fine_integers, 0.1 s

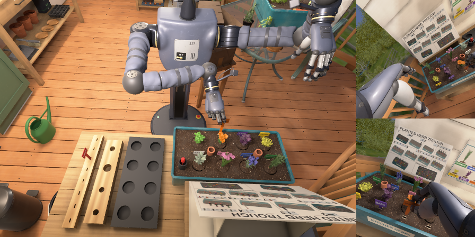R 495 140 1040, 27 32 -91, 96 -12 24, 0, tips 15 39 124, 24 52 125, 6 53 125, -10 42 56, -22 41 51. L 439 374 1292, 0 0 -100, -100 0 0, 96, tips 15 12 123, 21 -106 124, 4 -106 125, -13 -107 122, -28 -104 102. Base. Camera 944 -97 1699, -57 5 -82, 4 100 4
49525,13962,104021,-22097,-20518,-6585,0,1492,3947,12389,2384,5166,12513,568,5329,12492,-997,4249,5599,-2169,4146,5075,43920,37359,129173,22210,-22207,-4,9600,1509,1201,12308,2108,-10566,12423,400,-10620,12530,-1252,-10690,12154,-2813,-10438,10222,0,0,0

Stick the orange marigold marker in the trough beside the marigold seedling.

49547,13952,103879,-22086,-20487,-6537,0,1618,5118,11934,2212,4530,12264,542,4817,12260,-1046,4201,5658,-2130,4147,5071,43931,37347,129191,22211,-22210,-9,9600,1509,1201,12308,2108,-10566,12423,400,-10619,12530,-1252,-10690,12154,-2813,-10437,10222,-1,0,-3
